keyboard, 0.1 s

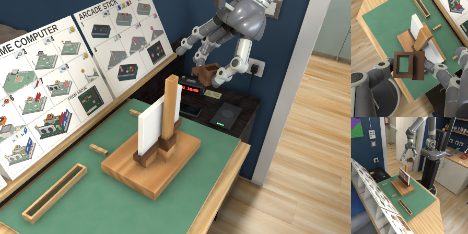R 111 377 675, -46 86 -23, -45 0 89, 50, tips 0 -37 175, 30 95 177, 0 36 178, -30 94 176. Base. Camera 709, 5 61 79, 100 -8 0

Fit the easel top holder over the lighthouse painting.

> a13 r7 w3 q4 x15
